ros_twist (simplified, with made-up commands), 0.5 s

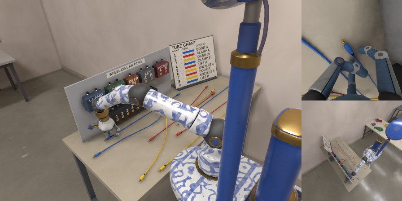R 676 122 13, 9 -13 -99, 51 -84 16, 38, tips 0 28 102, 23 13 146, -22 13 146. Base. Camera -231 572 814, 65 -57 -51, -70 -71 -9

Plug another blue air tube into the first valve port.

twist: {linear: {x: 0.000, y: 0.000, z: 0.000}, angular: {x: 0.00, y: 0.00, z: 0.00}}
gripper: {position: 0.026}
thumb: {thumb_x: 0.000, thumb_y: 0.000, thumb_z: 0.000}
index: {index_x: -0.016, index_y: -0.008, index_z: 0.002}
middle: {middle_x: 0.016, middle_y: -0.009, middle_z: 0.001}
cmd_vel: {linear: {x: 0.000, y: 0.000}, angular: {z: 0.000}}
